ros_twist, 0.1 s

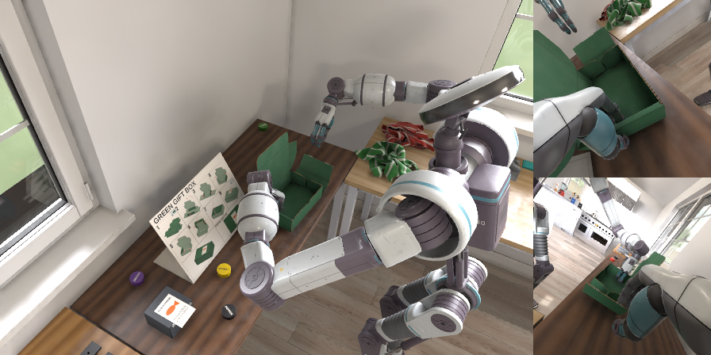R 654 -320 151, -4 30 -95, -10 95 31, 34, tips 21 31 153, 30 85 155, 6 85 154. L 612 89 22, -4 24 -97, -11 96 25, 5, tips 21 -45 151, 31 -69 152, 6 -71 152. Base. Camera -73 1025 1361, 44 -57 -69, -79 -62 1

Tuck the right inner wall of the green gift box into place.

right_twist: {linear: {x: 0.000, y: 0.000, z: 0.000}, angular: {x: 0.00, y: 0.00, z: 0.00}}
right_gripper: {position: 0.034}
right_thumb: {thumb_x: 0.000, thumb_y: 0.000, thumb_z: 0.000}
right_index: {index_x: 0.000, index_y: 0.000, index_z: 0.000}
right_middle: {middle_x: 0.000, middle_y: 0.000, middle_z: 0.000}
left_twist: {linear: {x: 0.000, y: 0.000, z: 0.000}, angular: {x: 0.00, y: 0.00, z: 0.00}}
left_gripper: {position: 0.000}
left_thumb: {thumb_x: 0.000, thumb_y: 0.000, thumb_z: 0.000}
left_index: {index_x: 0.000, index_y: 0.000, index_z: 0.000}
left_middle: {middle_x: 0.000, middle_y: 0.000, middle_z: 0.000}
cmd_vel: {linear: {x: 0.000, y: 0.000}, angular: {z: 0.00}}
